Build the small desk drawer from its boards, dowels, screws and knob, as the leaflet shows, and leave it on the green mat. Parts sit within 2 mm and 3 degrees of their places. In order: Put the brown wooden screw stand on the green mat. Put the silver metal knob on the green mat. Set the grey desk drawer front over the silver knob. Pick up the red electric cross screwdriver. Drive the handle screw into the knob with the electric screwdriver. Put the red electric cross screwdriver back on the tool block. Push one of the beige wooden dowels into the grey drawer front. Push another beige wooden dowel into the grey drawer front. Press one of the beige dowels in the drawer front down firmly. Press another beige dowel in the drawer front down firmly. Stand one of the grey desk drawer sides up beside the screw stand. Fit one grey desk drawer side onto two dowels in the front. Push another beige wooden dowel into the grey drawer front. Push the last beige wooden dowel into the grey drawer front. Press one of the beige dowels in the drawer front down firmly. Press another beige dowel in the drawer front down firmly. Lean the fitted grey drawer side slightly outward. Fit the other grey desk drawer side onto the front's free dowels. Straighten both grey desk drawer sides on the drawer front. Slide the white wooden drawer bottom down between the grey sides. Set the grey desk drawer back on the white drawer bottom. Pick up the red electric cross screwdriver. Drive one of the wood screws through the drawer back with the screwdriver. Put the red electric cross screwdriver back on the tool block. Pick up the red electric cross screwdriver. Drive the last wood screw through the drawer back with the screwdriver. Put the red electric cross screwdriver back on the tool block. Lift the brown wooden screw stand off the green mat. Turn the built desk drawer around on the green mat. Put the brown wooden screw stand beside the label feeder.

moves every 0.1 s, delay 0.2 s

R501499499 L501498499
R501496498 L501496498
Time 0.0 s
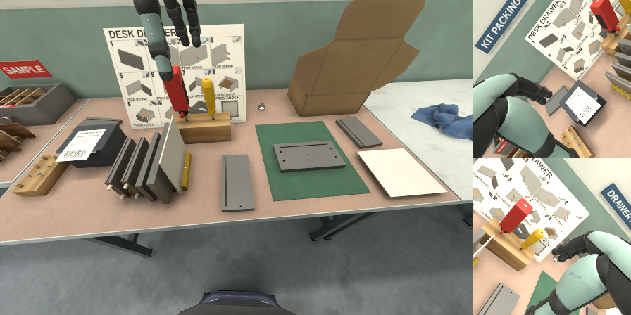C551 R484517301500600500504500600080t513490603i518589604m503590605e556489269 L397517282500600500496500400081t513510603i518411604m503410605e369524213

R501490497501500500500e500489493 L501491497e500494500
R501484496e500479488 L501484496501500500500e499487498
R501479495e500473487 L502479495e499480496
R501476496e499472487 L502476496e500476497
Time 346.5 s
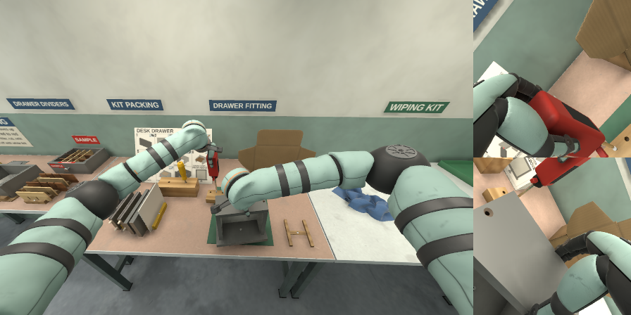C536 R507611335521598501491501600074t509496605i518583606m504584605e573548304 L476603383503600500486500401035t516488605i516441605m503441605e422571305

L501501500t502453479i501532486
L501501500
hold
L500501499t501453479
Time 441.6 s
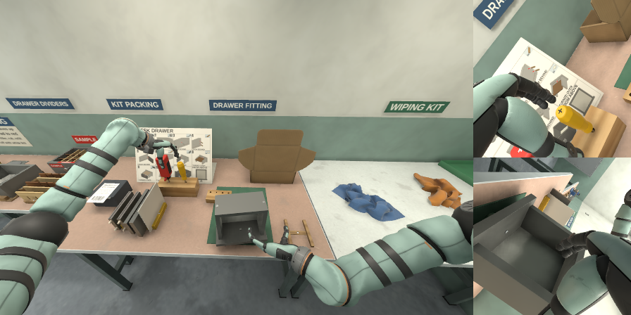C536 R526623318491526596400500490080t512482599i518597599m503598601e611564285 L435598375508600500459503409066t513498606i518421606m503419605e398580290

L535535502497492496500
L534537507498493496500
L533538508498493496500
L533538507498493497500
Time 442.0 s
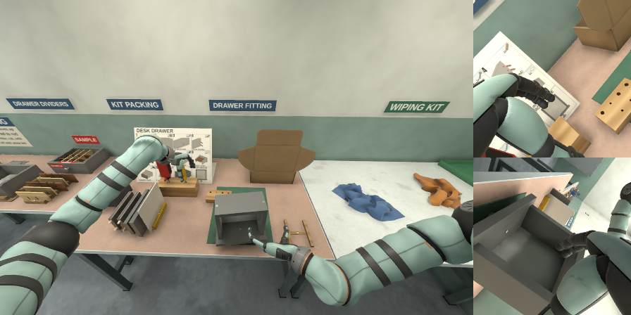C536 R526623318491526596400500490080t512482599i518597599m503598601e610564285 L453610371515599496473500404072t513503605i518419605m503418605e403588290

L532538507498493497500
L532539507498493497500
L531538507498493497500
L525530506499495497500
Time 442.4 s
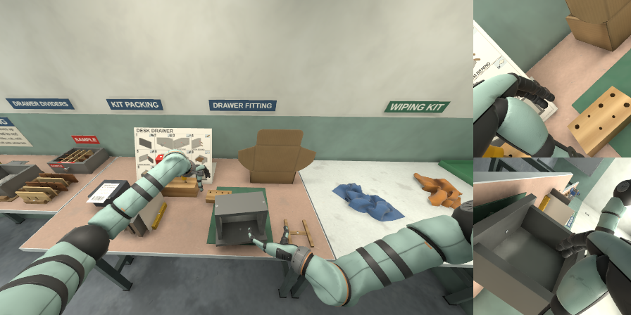C536 R526623318491526596400500490080t512482599i518597599m503598601e610564285 L468627375521598494483497401072t513503605i518418605m503418605e415595292

L518520504500496498500
L509510501
L502502499
hold
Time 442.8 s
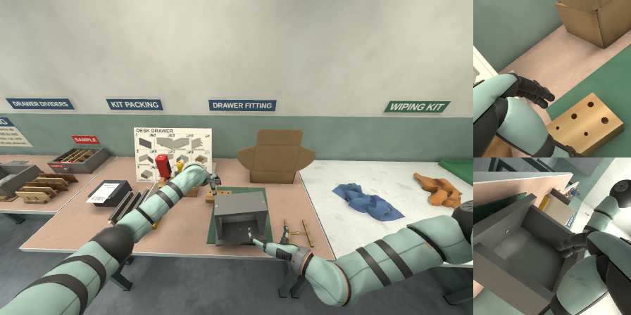C536 R526623318491526596400500490080t512482599i518597599m503598601e610564284 L479641378525596493491495401073t513503605i518418605m503418605e427599294

hold
hold
hold
L498499500
hold
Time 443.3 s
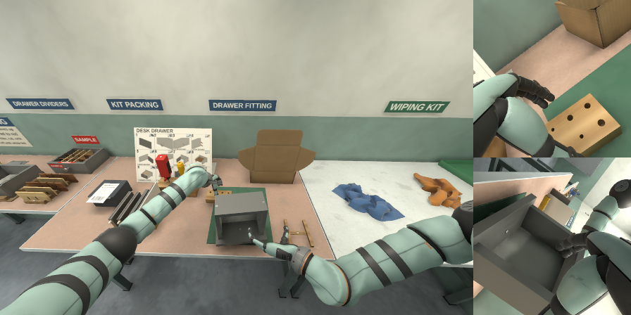C536 R526623318491526596400500490080t512482599i518597599m503598601e610564285 L480642378526596493492495400073t513503605i518418605m503418605e427599294

L499498500
hold
hold
L499505498
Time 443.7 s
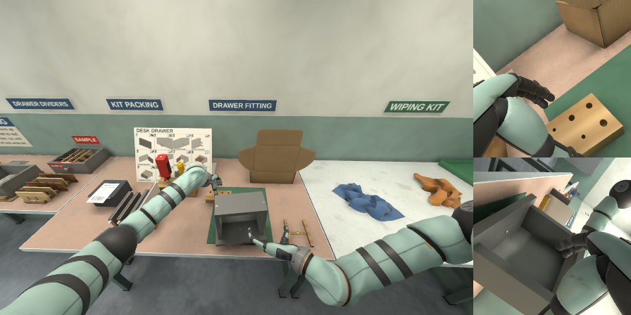C536 R526623318491526596400500490080t512482599i518597599m503598601e610564285 L479642378526596493492495400073t513503605i518418605m503418605e427599294

L499512498
L500518499
L500521499
L500517499
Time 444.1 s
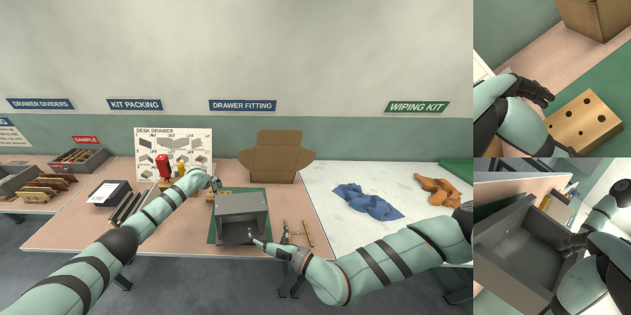C536 R526623318491526596400500490080t512482599i518597599m503598601e610564285 L479646378526596493492495400073t513503605i518418605m503418605e428600293

L500510499
L499504499
hold
hold
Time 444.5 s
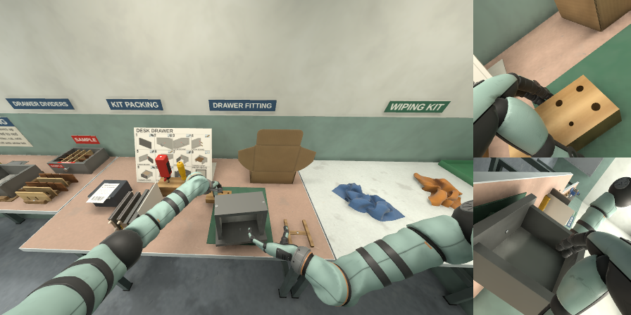C536 R526623318491526596400500490080t512482599i518597599m503598601e610564284 L479653378526596493492495400073t513503605i518418605m503418605e431601293

hold
L500497498t500495500i500505500m500505500
hold
L499497499i500505500m500505500
Lt500496500i500505500m500505500
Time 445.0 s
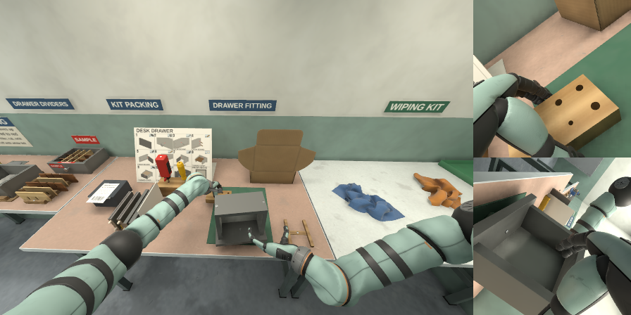C536 R526623318491526596400500490080t512482599i518597599m503598601e610564285 L479653378526596493492495400067t513501605i518421605m503421605e431602293

Lt500496500i500505500m500505500
Lt500496500i500505500m500505500
Lt499500500i500501500m500500499
Lt500484499i500510500m500505499
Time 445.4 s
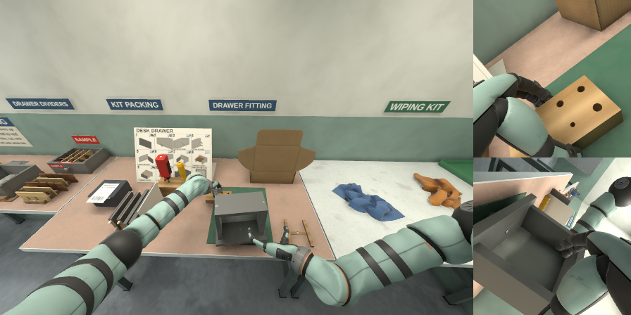C536 R526623318491526596400500490080t512482599i518597599m503598601e610564284 L479653378526596493492495400058t513497605i518427605m503426606e430601293

Lt502467495i499520498m500510499
Lt504456489i499528495m500515498
Rt500503502i500498502m500498502 L499496499
Rt500509505i500492505m500492505 L498486498t504456487i500530494m500517497
Rt500512505i500488506m500488504 L496475496i500530493
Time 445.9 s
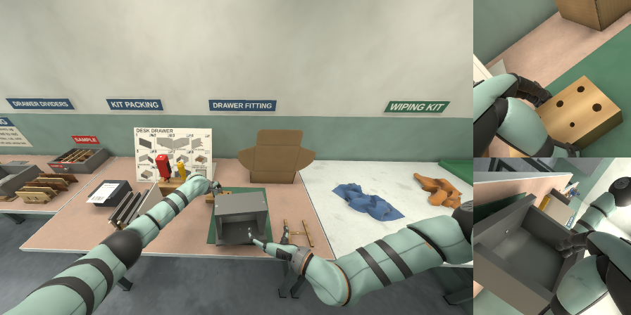C536 R526623318491526596400500490080t512482599i518597599m503598601e610564285 L479653378526596493492495400054t512494605i517428605m503427605e430601293

Rt500514503i500485504m500487502 L485467489
Rt500511502i500487502m500488501 L475463482
Ri500490500m500488500 L468463478
Rt500501500i500490500m500488500 L466466476
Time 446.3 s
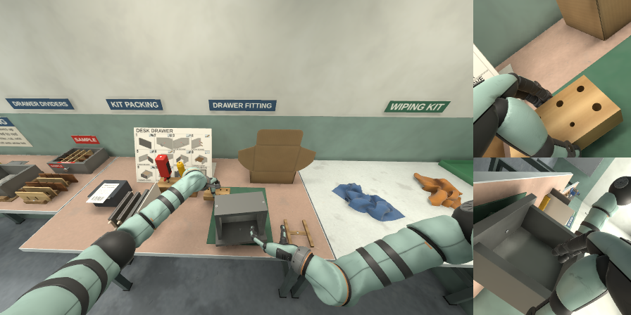C536 R526623318491526596400500490080t512493604i518586605m504586605e610564284 L476644376525597494492495400054t513494605i518428605m503427605e424601291

Ri500489500m500488500 L466467476
Rt501501500i500489500m500489500 L466467476
Rt500507500i500496500m500495500 L466467476
Rt500511500i500496500m500496500 L466468475
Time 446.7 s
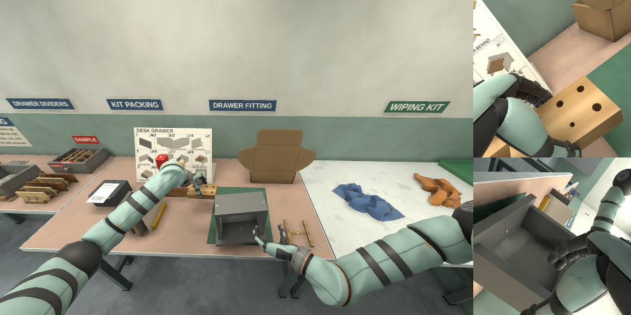C536 R526623318491526596400500490060t512499605i518571606m504571605e610564285 L462629367526596494492496400054t513494605i518428605m503427605e408600285

Rt500511500 L466471470
Rt500510500 L468476466
Rt501509499i500492498m500496499 L470482461
Rt500500499i500499500m500499500 L472486457
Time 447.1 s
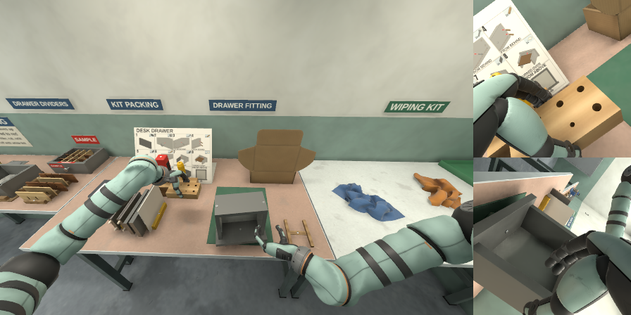C536 R526623318491526596400500490044t512508605i518565606m504564605e610564284 L447616355526596494492496400054t513494605i518428605m503427605e393595276

Rt500502500i500499500 L473489456e472487460
Ri500504500m500502500 L474490456e475487458
Ri500502500m500501500 L477491459e478486459
L480492465e483486464
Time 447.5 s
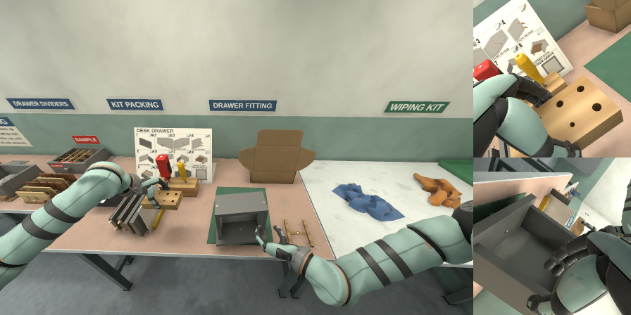C536 R526623318491526596400500490036t513513604i518561605m504563605e611564285 L435610338526597494492496400054t513494605i518428605m503427605e379589260

L485493474e489489472
L490495482
L495497490
hold
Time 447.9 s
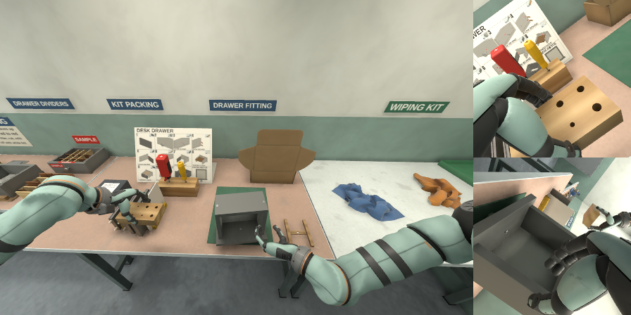C536 R526623319491526596400500490035t513515605i518563605m504564605e611564285 L426607323526596494492496400054t513494605i518428605m503427605e371584244

L500499499499500500500
L500498499
hold
R500499500
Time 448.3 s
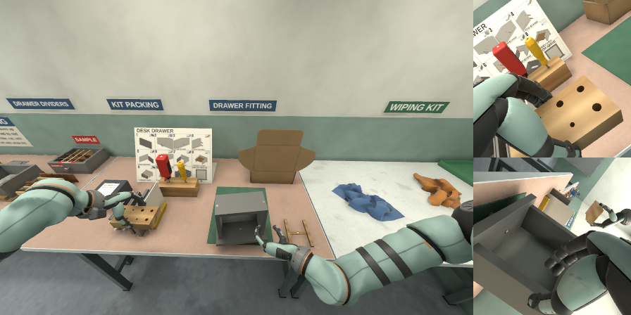C536 R526623319491526596400500490035t513515605i518563605m504564605e610564285 L424607321526596493492495400054t513494605i518428605m503427605e370583242

R499500504
R499501509
R499503515500501500500
R498504519
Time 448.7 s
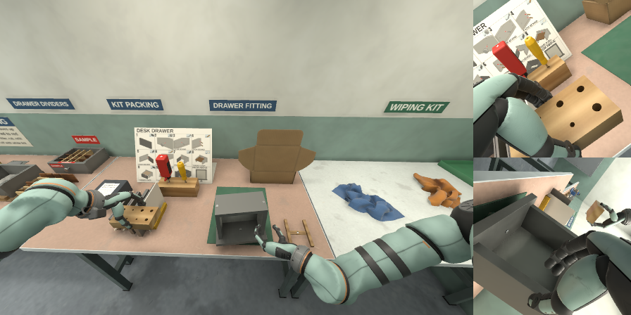C536 R525624320491526596400500490035t513515605i518563605m504564605e610565285 L424607321526596493492495400054t513494605i518428605m503427605e370582242

R498504518
R499503516e493498506
R500502512
R500501507
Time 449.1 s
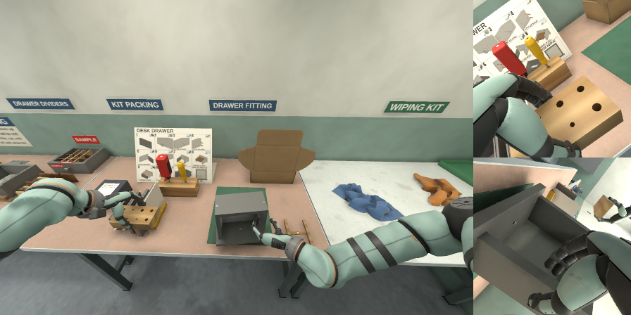C536 R525626327491526596400500491035t513515605i518563605m504564605e608565287 L424607321526596493492495400054t513494605i518428605m503427605e370582242

R500499503
hold
hold
hold
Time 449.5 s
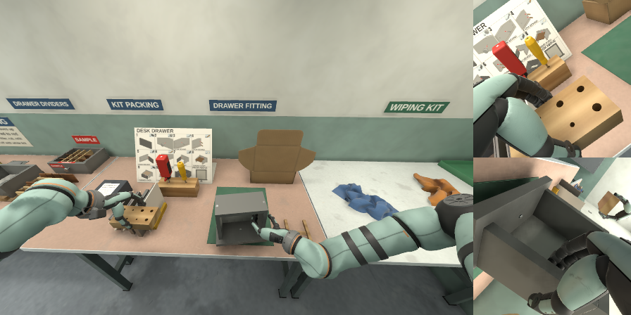C536 R524627331491526596400500491035t513515605i518563605m504564605e606565288 L424607321526596493492495400054t513494605i518428605m503427605e370582242

R501500499t500505500i500495500m500495500
R500500499
Rt500505500i500495500m500495500
Rt500505500i500495500m500495500
R501499498t500504500i500495500m500495500
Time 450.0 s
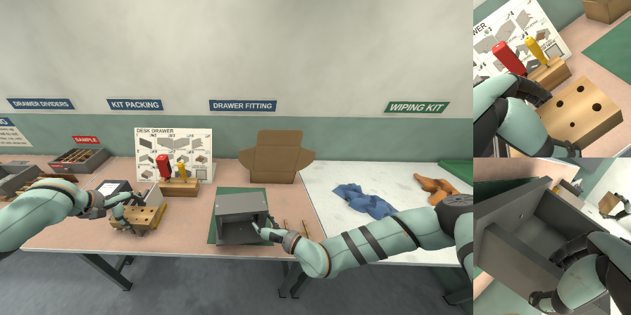C536 R524627332492526596400500491029t513519605i518560605m504560605e606565289 L424607321526596493492495400054t513494605i518428605m503427605e370582242

Rt500504500i500495500m500495500
R501499499t500504500i500495500m500495500
Rt500504500i500495500m500495500
Rt500505500i500495500m500495500
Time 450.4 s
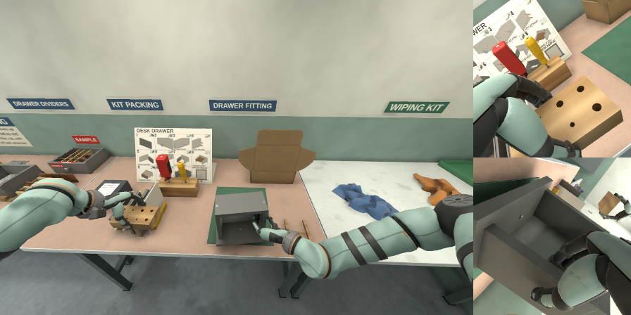C536 R524627331492526596400500491018t513523605i518554605m504554605e606565289 L424607321526596493492495400054t513494605i518428605m503427605e370582242

Rt500505500i500498500m500499500
Rt500508498i500495498m500498499
Rt502521491i499486494m500493496
Rt504532483i499478489m500488494
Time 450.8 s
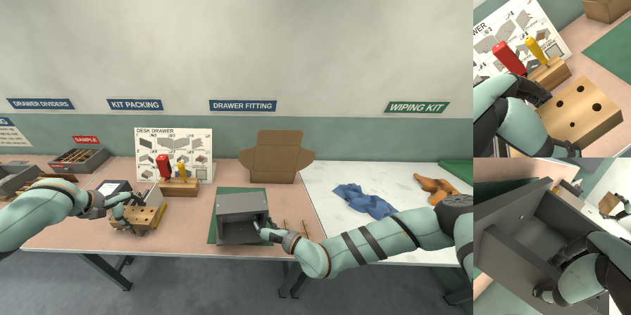C536 R524627331492526596400500491011t513527605i518551606m504551606e606565289 L424607321526596493492495400054t513494605i518428605m503427605e370582242

Rt504533481i499477488m501487493
Ri499476488m501486494
hold
hold
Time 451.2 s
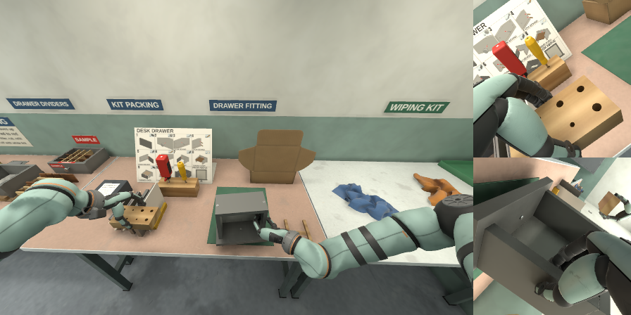C536 R524627331491526596400500491008t513530604i517550605m503550605e606565289 L424607321526596493492495400054t513494605i518428605m503427605e370582242

R501498501499500500500
R500498504498500499500
R500497508497500499500
R500497511495500500500
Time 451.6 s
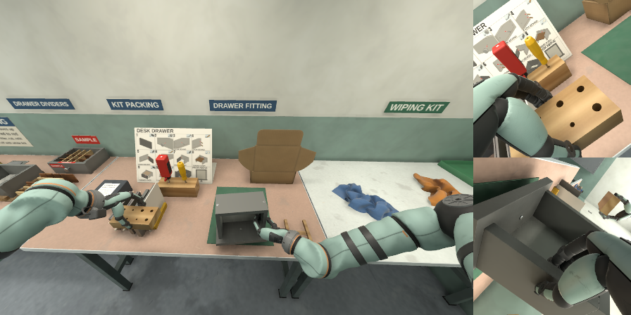C536 R524627332491526596400500491007t513529604i518549605m504550605e606565289 L424607321526596493492495400054t513494605i518428605m503427605e370582242

R499497515493500500500
R499497518491500499500e491484508
R499499520490500499500e489484509
R498500521491500499500
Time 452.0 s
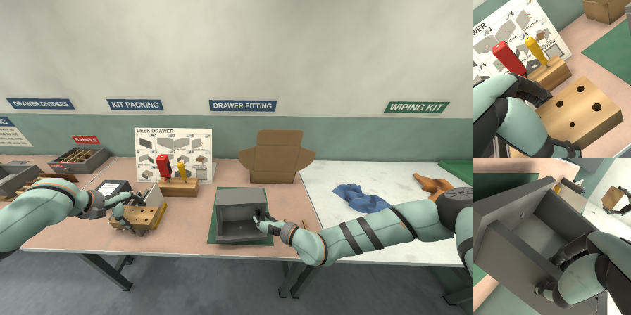C536 R524627337491534594400500491007t513529604i518549605m504550605e605561290 L424607321526596493492495400054t513494605i518428605m503427605e370583242

R498502521490500499500
R498503520490500499500
R498503520490500499500
R498501520491500499500
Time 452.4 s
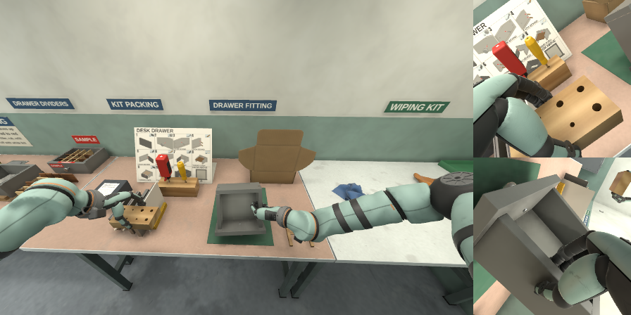C536 R523628346492548587400500491007t513529604i518549605m504550606e601555293 L424607321526596493492495400054t513494605i518428605m503427605e370582241

R498502520490500498500
R497504521490500498500
R498505521490500499500
R498507520489500499500
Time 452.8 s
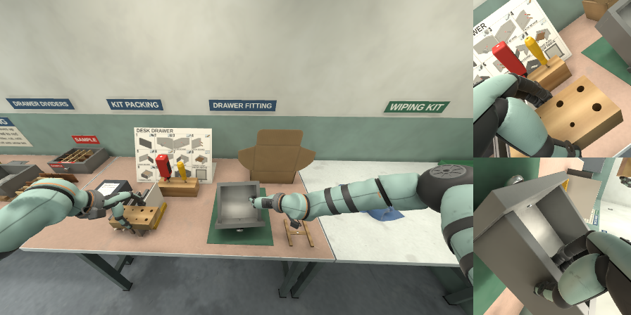C536 R522630356493562578400501490007t513528604i518548605m504549606e595553296 L424607321526596493492495400054t513494605i518428605m503427605e370582242

R498509518490500499500t504535481i498478489m500488493
R498509516491500499500
R498510514491500499500
R498510512492500499500
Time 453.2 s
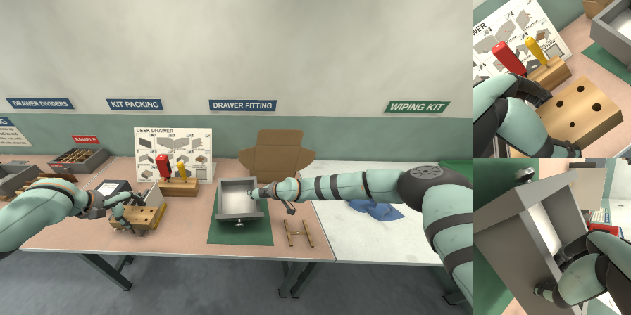C536 R521634365494574567400500490007t513528604i518548605m504548605e590557299 L424607321526596493492495400054t513494605i518428605m503427605e370582241

R498509510493500499500
R498508508494500499500
R499507506495500499500
R499506504497500499500
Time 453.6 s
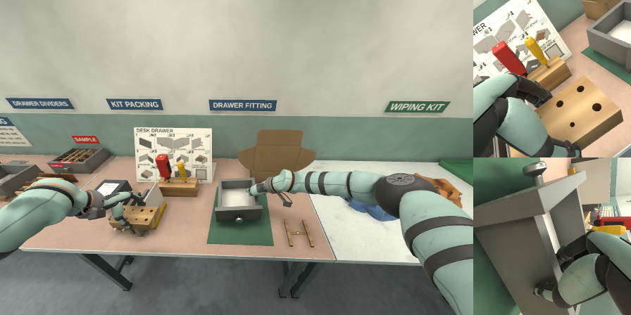C536 R521640370495583556400500490007t514528604i518548605m503548605e583563301 L424607321526596493492495400054t513494605i518428605m503427605e370582241

R499503502498500500500
R500501501499500500500
R500501501499500500500
R500502501
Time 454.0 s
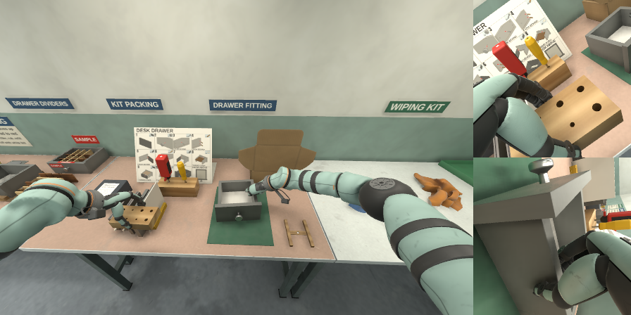C536 R520643373495587549400500490007t514528604i518548605m503548605e578567302 L424607321526596493492495400054t513494605i518428605m503427605e370582241

hold
hold
R501499500500500500500
hold
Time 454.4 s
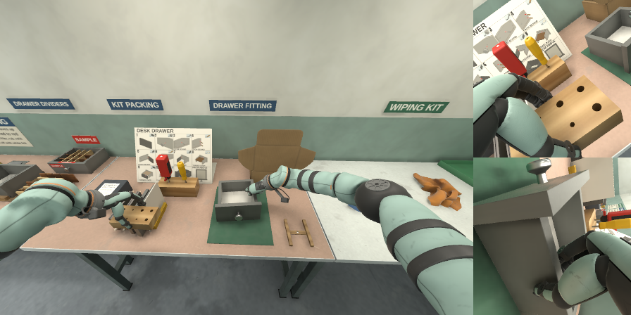C536 R520643374495588548400500490007t514528604i518548605m503548605e577568303 L424607321526596493492495400054t513494605i518428605m503427605e370582242

hold
hold
R501498499500500500500
hold
